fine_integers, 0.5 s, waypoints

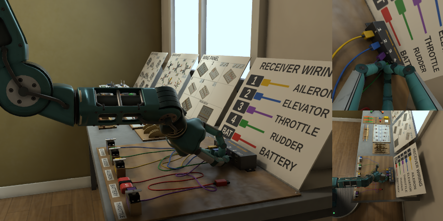R 618 26 31, 86 -4 -51, 22 -88 43, 3, tips 0 -13 153, -1 -1 144, -13 7 152. Camera 176 -621 301, 40 90 -20, 91 -41 -1
61777,2578,3087,24430,5989,13655,316,0,-1335,15253,-136,-79,14395,-1275,736,15229

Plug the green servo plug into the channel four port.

63220,2354,3066,24400,5971,13677,467,0,734,14078,-824,-472,13909,1276,-735,13467
